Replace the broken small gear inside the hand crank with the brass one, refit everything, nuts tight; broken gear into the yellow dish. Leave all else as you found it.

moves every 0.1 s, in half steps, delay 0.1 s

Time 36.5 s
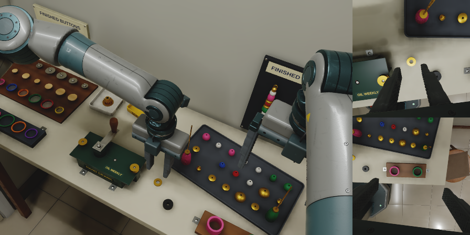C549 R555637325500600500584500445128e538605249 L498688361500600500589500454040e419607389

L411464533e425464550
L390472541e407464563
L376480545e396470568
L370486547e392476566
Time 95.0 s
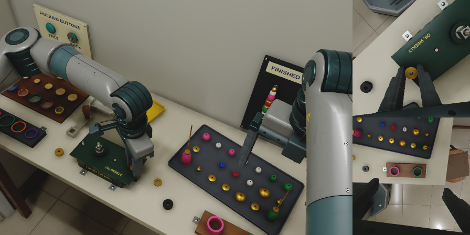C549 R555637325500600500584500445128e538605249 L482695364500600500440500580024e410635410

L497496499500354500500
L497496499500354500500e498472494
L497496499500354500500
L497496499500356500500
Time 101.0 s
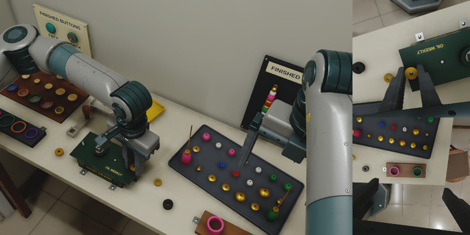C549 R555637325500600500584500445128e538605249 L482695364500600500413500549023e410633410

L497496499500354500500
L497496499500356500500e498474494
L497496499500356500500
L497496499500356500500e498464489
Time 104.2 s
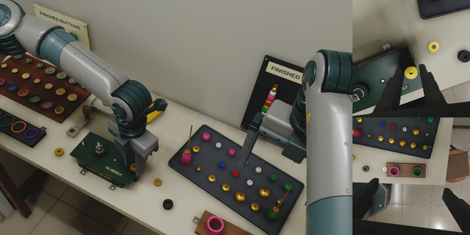C549 R555637325500600500584500445128e538605249 L482695364500600500568500427032e408616405

L497498499502644499500e508540512
L497500499502644499500
L497498499502644499500
L497498499500644500500e507534507
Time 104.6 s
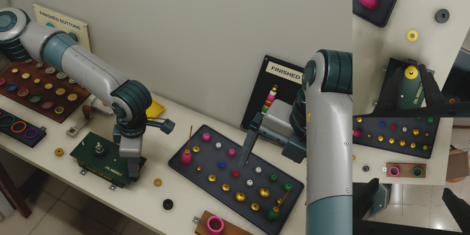C549 R555637325500600500584500445128e538605249 L482695364500600500488500401032e408622407

L497498499500644500500
L497498499500644500500
L497500499500644500500e507528503
L497498499502644499500
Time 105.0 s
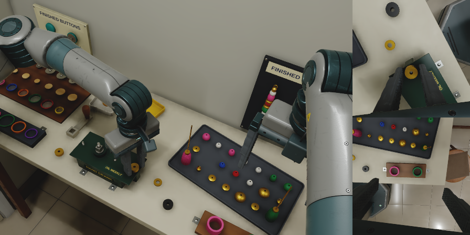C549 R555637325500600500584500445128e538605249 L482695364500600500423500436032e409628409

L497498499502644499500
L496498498502644499500
L497498499500644500500e506524501
L497498499500644500500
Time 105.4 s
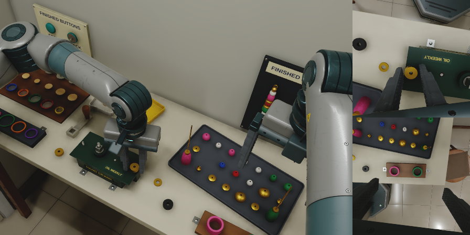C549 R555637325500600500584500445128e538605249 L482695364500600500404500527032e410632410

L499498498500644500500
L499498498500636500500
L497500499500596500500e504512499
L497498499499550498500
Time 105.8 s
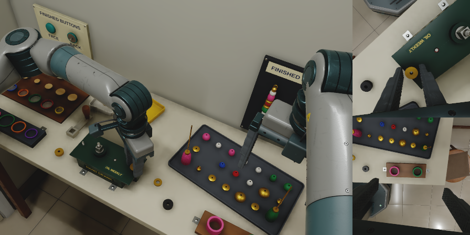C549 R555637325500600500584500445128e538605249 L482695364500600500448500585032e411636410

hold
hold
L497498499500500500500
hold
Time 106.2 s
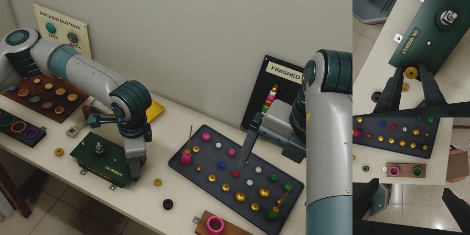C549 R555637325500600500584500445128e538605249 L482695364500600500478500597032e410636410

L497498499500492500468
L497498499500452500500
L497498499500406500500
L497498499500372500500
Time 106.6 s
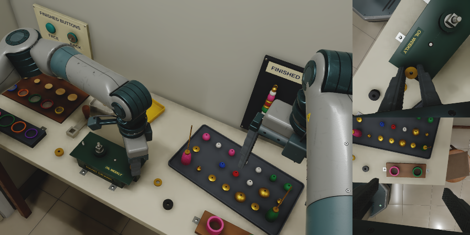C549 R555637325500600500584500445128e538605249 L482695364500600500464500593024e410636410

L497498499500360500500e499478496
L497498499500356500500
L497498499500356500500
L497496499500356500500
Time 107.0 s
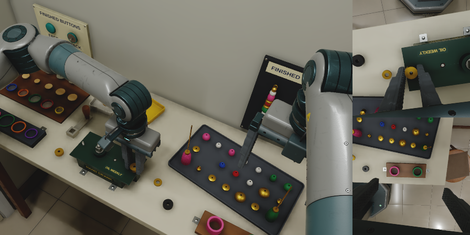C549 R555637325500600500584500445128e538605249 L482695364500600500407500536024e410633410

L497496499500356500500e498474494
L497494499500356500500
L497494499500356500500
L497492499500354500500e499470491
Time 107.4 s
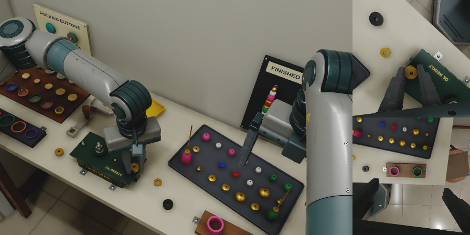C549 R555637325500600500584500445128e538605249 L482695364500600500412500453024e409629409

L497492499500354500500e498466489
L497492499500356500500e498466489
L497492499500356500500e498464487
L497492499500356500500e498464487
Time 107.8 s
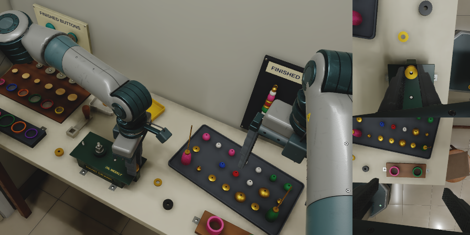C549 R555637325500600500584500445128e538605249 L482695364500600500478500402024e409623408

L497492499500356500500e497462485
L497492499500356500500e499462484
L497492499499356498500e498460482
L497492499499356498500e499460481
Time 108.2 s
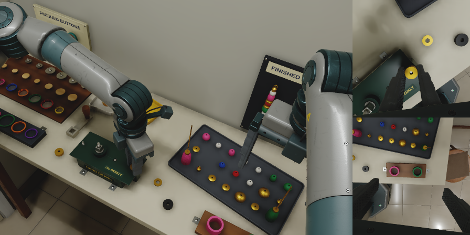C549 R555637325500600500584500445128e538605249 L482695364500600500560500420024e408617405

L497492499500356500500e498460479
L497492499500356500500e500458476
L497492499500354500500e500454471
L497498499500356500500e500456471
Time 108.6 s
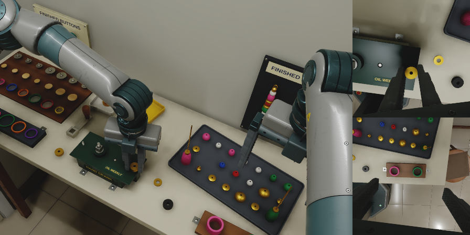C549 R555637325500600500584500445128e538605249 L482694364500600500599500483024e407609402

L497500499500364500500
L497500499500404500500
hold
L497498499499484498500
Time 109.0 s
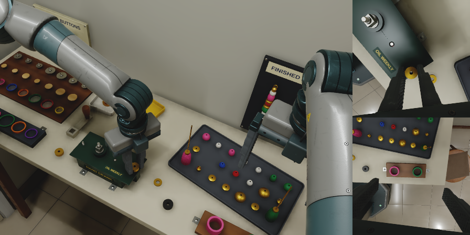C549 R555637325500600500584500445128e538605249 L482694364500600500579500561024e407602397

hold
hold
L497478499
L498460494502508499500
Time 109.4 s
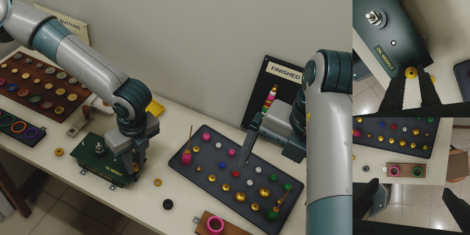C549 R555637325500600500584500445128e538605249 L482694364500600499577500564024e407601397

L508460476502544499500
L518478452500584500500e532520483
L530512427501616502500
L539538415500626500500
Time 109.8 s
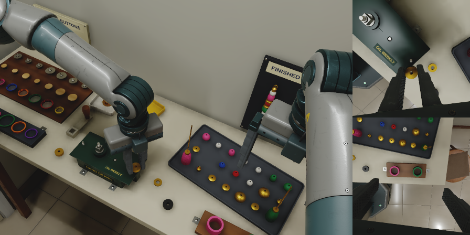C549 R554637325500600500584500445128e538605249 L483689361500600500589500546024e408601396

L532552423500628500500
L523552445499622498500e551568490
L509548470499586498500e532552498
L501546487
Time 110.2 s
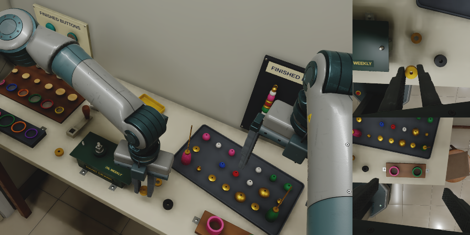C549 R555637325500600500584500445128e538605249 L490697348500600500594500465024e418612392

L498542497
L499536498
L497526499502500499500
L497516499
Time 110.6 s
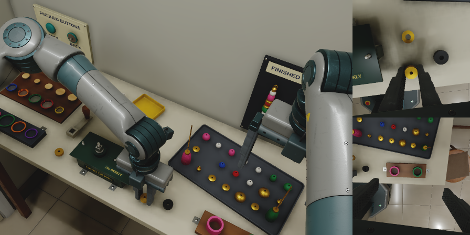C549 R555637325500600500584500445128e538605249 L490705347500600499589500455024e421617393

L497506499
L497502499500500500518
hold
hold
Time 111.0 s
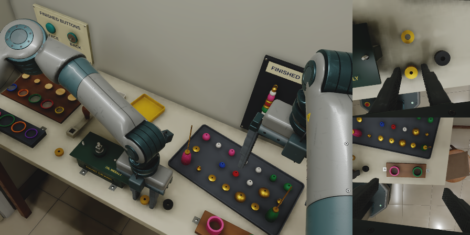C549 R555637325500600500584500445128e538605249 L490707347500600500589500455042e421618393

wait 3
L497484499
L497468499
L498442501
L497424499
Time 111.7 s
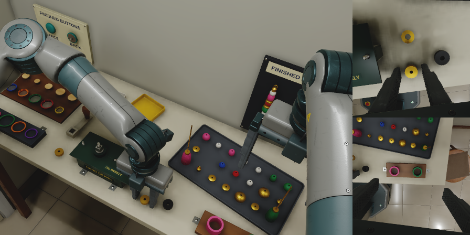C549 R555637325500600500584500445128e538605249 L490705347500600500589500455042e421618393

L497420499
L494428502500500500514e487466492
L478442517e474468508
L459450535
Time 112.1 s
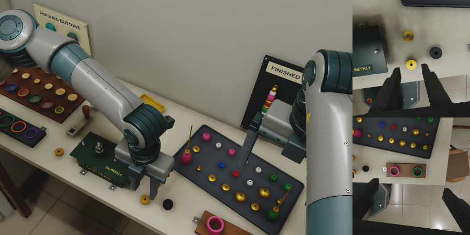C549 R555637325500600500584500445128e538605249 L490692347500600500589500455053e419612392

L433456558
L415464574
L405470584
L401474586e400488570
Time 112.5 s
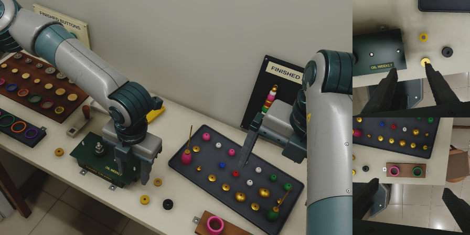C549 R555637325500600500584500445128e538605249 L481685355500600500589500455056e408606399

L401480586e397490565
L404486582e398496560
L417498570e414506551
L435508554e436510538
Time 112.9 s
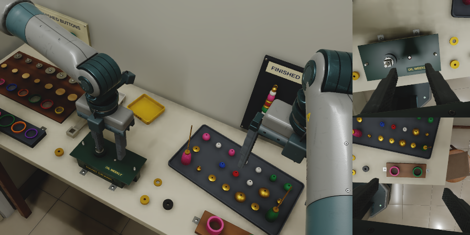C549 R555637325500600500584500445128e538605249 L464681370501600500589499455056e390604411

L463512530
L482508512
hold
hold
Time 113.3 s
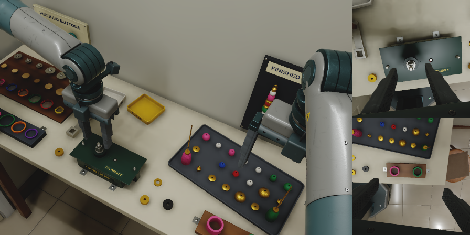C549 R554637325500600500584500445128e538605249 L456683377500600500589500455056e381605416

L497498499
hold
hold
L497522499
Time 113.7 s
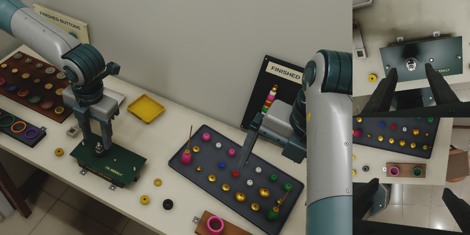C549 R555637325500600500584500445128e538605249 L456683377500600500589500455056e381605416

L499546498
L497566499
L498568501
L497550499
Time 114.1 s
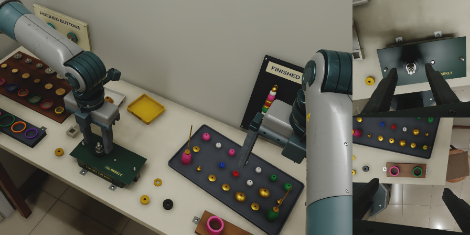C549 R555637325500600500584500445128e538605249 L456689377500600500589500455056e382609418

hold
L497506499
L497500499
L497500499499500498460
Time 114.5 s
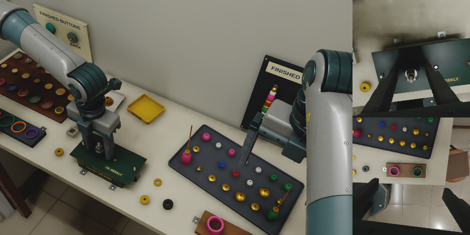C549 R555637325500600500584500445128e538605249 L456696378500600500589500455056e384612419

L497500499499500498460
L497498499500500500462
hold
hold
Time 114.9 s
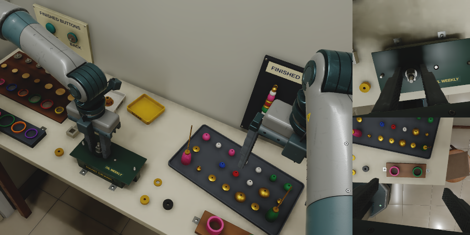C549 R555637325500600500584500445128e538605249 L456696377500600500589500455035e384613419

hold
L497480499
L497462499
L499438498e489468488
L497426499e488464486
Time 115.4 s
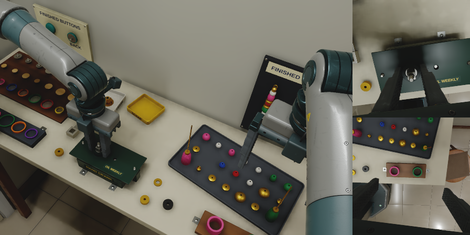C549 R555637325500600500584500445128e538605249 L456694378500600500589500455035e383611419

L497420499e487462485
L499422503e489468488
L511434519e496478491
L526446538e506492494
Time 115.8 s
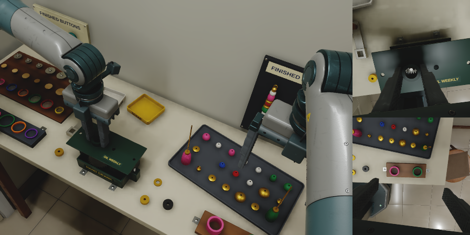C549 R555637325500600500584500445128e538605249 L456681378500600500589500455035e381605416

L544462565e517506496
L558474582e527518496
L566486593e537526497
L566496593e543528495
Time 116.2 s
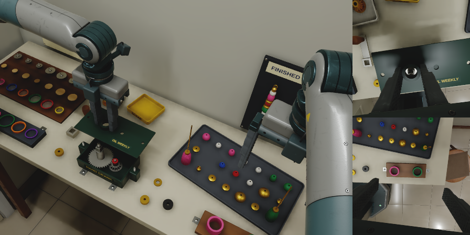C549 R555637325500600500584500445128e538605249 L463674387499600499589500455035e383604415

L554508579e539530497
L539520558e530530499
L521536534e519530504
L507552514e511532509
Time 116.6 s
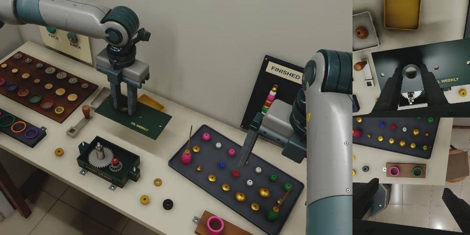C549 R555637325500600500584500445128e538605249 L473674401499600499589500455035e389609414

L499574503e507540514
L497594499e508552519
L498608497e508558519
L499608498e510560518
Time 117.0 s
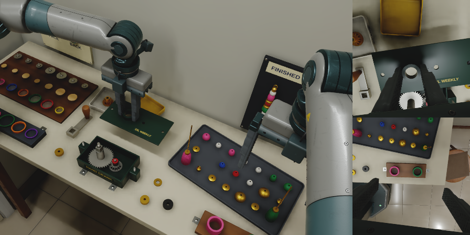C549 R554637325500600500584500445128e538605249 L475686403500600500589500455035e391615417

L499588498e509550513
L496564498e508538509
L496536498
L497518499
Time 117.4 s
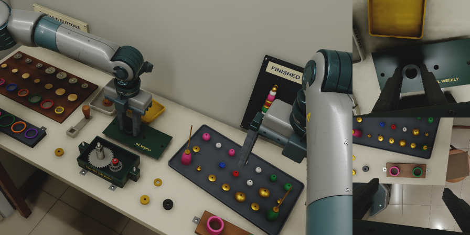C549 R555637325500600500584500445128e538605249 L475703403500600500589500455035e392624419

hold
L497502499499500498521
hold
hold
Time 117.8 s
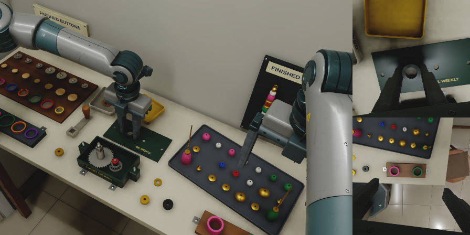C549 R555637325500600500584500445128e538605249 L475706403500600500589500455043e392625420

hold
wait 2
L497486499
L497472499
L497456499
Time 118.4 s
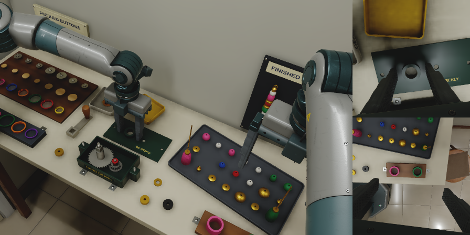C549 R555637325500600500584500445128e538605249 L475706403500600499589499455056e392625420

L496448498
L487434485
L474424469500498500480
L456416443e473440489
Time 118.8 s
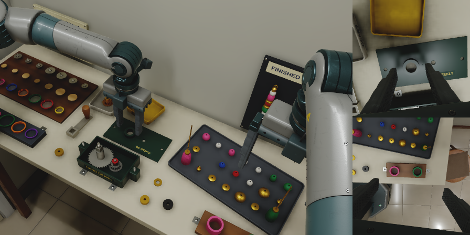C549 R555637325500600500584500445128e538605249 L474698402501600499589499455056e391621419

L440414422e467432486
L428424404e464432486
L423440397500498500500
L433472412
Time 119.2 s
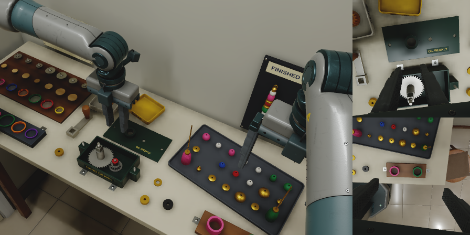C549 R555637325500600500584500445128e538605249 L468685393501600500589499455036e384610417

L451502434498498501500
L471516461
L486514483
hold
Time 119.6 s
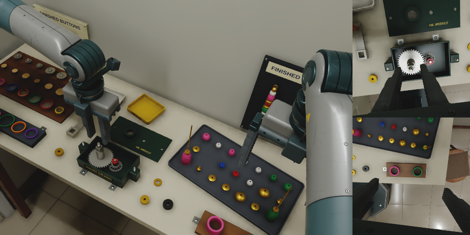C549 R554637325500600500584500445128e538605249 L457681378501600500590499456036e381605416

L496502498
hold
hold
hold
L497516499
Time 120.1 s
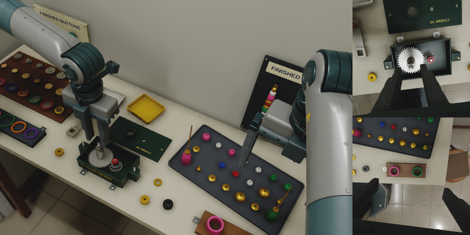C549 R555637325500600500584500445128e538605249 L456682377500600500590499456036e381606417

L497534499500502500500
L497550499
L498552501
L497538499
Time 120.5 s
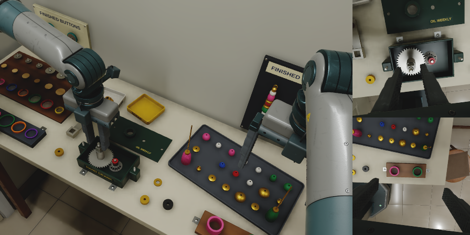C549 R555637325500600500584500445128e538605249 L456687377500600499590500456036e382608418

L497520499
hold
L497500499
L497500499500500500464
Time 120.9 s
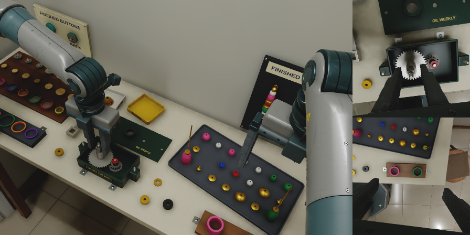C549 R555637325500600500584500445128e538605249 L456692378500600500590500456036e383611419

hold
L497498499
hold
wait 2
L497478499
